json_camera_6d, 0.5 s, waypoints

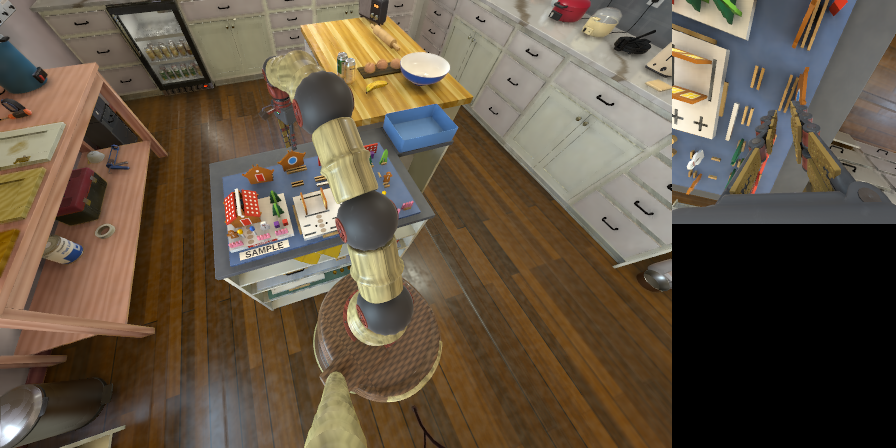R -187 -337 941, 0 50 87, -64 -67 38, 21. Base. Camera 836, 0 -50 -87
{"arm": {"position": [-0.187, -0.337, 0.941], "rotation": [-0.770, 0.553, -0.319, -0.638, -0.668, 0.383], "gripper": 0.021}, "base": [0.000, 0.000, 0.000]}

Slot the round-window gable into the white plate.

{"arm": {"position": [-0.204, -0.345, 0.976], "rotation": [-0.884, 0.404, -0.235, -0.468, -0.771, 0.432], "gripper": 0.021}, "base": [0.000, -0.001, 0.000]}
